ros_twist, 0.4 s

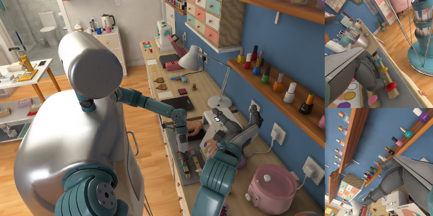R 471 -46 482, 10 98 14, 99 -9 -9, 96, tips 15 -12 123, 21 106 124, 4 106 125. L 357 183 35, 0 0 -100, 0 100 0, 10, tips 17 -29 107, 18 -64 108, 6 -44 74. Base. Camera 203 -489 863, 9 80 -59, 98 -18 -9

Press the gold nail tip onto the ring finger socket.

right_twist: {linear: {x: 0.000, y: 0.000, z: 0.000}, angular: {x: 0.00, y: 0.00, z: 0.00}}
right_gripper: {position: 0.096}
right_thumb: {thumb_x: 0.000, thumb_y: 0.000, thumb_z: 0.000}
right_index: {index_x: 0.000, index_y: 0.000, index_z: 0.000}
right_middle: {middle_x: 0.000, middle_y: 0.000, middle_z: 0.000}
left_twist: {linear: {x: -0.001, y: 0.002, z: -0.025}, angular: {x: 0.00, y: 0.00, z: 0.00}}
left_gripper: {position: 0.010}
left_thumb: {thumb_x: 0.000, thumb_y: 0.000, thumb_z: 0.000}
left_index: {index_x: 0.000, index_y: 0.000, index_z: 0.000}
left_middle: {middle_x: 0.000, middle_y: 0.000, middle_z: 0.000}
cmd_vel: {linear: {x: 0.000, y: 0.000}, angular: {z: 0.000}}
